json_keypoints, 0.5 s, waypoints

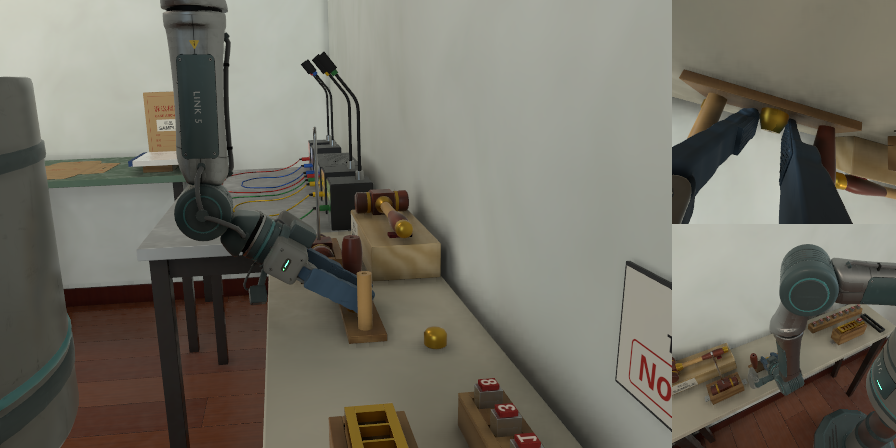R 581 -135 849, 49 -69 -53, 82 58 0, 32. Base. Camera -140 -510 1155, 84 48 -24, 49 -87 -3
{"arm": {"points": [522.1, -52.3, 913.5, 559.7, -150.0, 849.2, 602.1, -120.0, 849.4]}, "base": [0.0, 0.0, 0.000]}

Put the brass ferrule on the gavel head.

{"arm": {"points": [521.3, -51.1, 925.6, 562.8, -145.9, 861.3, 597.2, -121.6, 861.4]}, "base": [0.1, 0.1, 0.000]}
